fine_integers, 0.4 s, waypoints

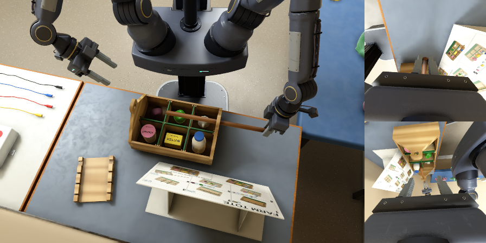R 317 -255 1106, 13 69 -71, -98 18 0, 60. L 444 276 968, 14 -21 -97, 97 -17 17, 15. Base. Camera 860 35 1892, -43 -5 -90, -5 100 -3
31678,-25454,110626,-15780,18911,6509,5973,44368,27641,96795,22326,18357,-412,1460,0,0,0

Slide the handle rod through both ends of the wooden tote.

31669,-25478,110624,-15771,18902,6518,5973,42740,18426,96818,22306,18324,-475,15,5,-2,0
